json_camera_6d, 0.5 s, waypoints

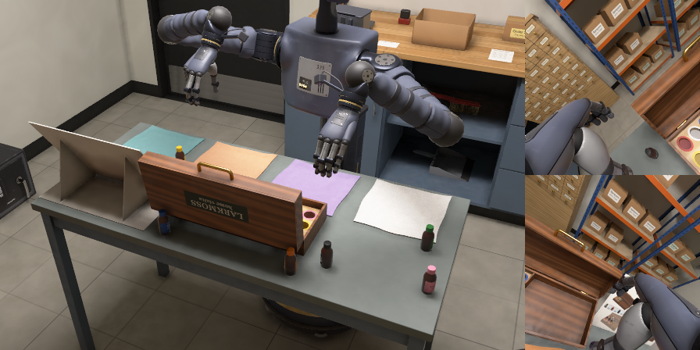R -170 -236 1653, 1 83 56, -58 46 -67, 82, tips 15 -3 124, 24 92 125, 6 97 125, -10 40 66, -21 39 59. L 168 -35 1405, 1 83 56, 57 -46 68, 83, tips 15 3 124, 21 -95 125, 4 -97 125, -12 -97 122, -28 -97 106. Base. Camera 1885, -1 -83 -56
{"right": {"position": [-0.170, -0.236, 1.653], "rotation": [0.817, 0.311, -0.485, -0.576, 0.462, -0.675], "gripper": 0.082, "thumb": [0.015, -0.003, 0.124], "index": [0.024, 0.092, 0.125], "middle": [0.006, 0.097, 0.125], "ring": [-0.010, 0.040, 0.066], "little": [-0.021, 0.039, 0.059]}, "left": {"position": [0.168, -0.035, 1.405], "rotation": [-0.818, -0.311, 0.483, 0.574, -0.462, 0.676], "gripper": 0.083, "thumb": [0.015, 0.003, 0.124], "index": [0.021, -0.095, 0.125], "middle": [0.004, -0.097, 0.125], "ring": [-0.012, -0.097, 0.122], "little": [-0.028, -0.097, 0.106]}, "base": [0.000, 0.000, 0.000]}

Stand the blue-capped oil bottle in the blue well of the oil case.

{"right": {"position": [-0.196, -0.239, 1.659], "rotation": [0.817, 0.311, -0.486, -0.577, 0.461, -0.675], "gripper": 0.043, "thumb": [0.015, 0.018, 0.124], "index": [0.024, 0.075, 0.125], "middle": [0.006, 0.078, 0.125], "ring": [-0.010, 0.041, 0.066], "little": [-0.021, 0.039, 0.059]}, "left": {"position": [0.106, -0.041, 1.416], "rotation": [-0.840, -0.323, 0.437, 0.543, -0.469, 0.697], "gripper": 0.043, "thumb": [0.015, -0.018, 0.124], "index": [0.021, -0.077, 0.126], "middle": [0.004, -0.079, 0.125], "ring": [-0.012, -0.077, 0.122], "little": [-0.028, -0.079, 0.109]}, "base": [0.000, 0.000, 0.000]}
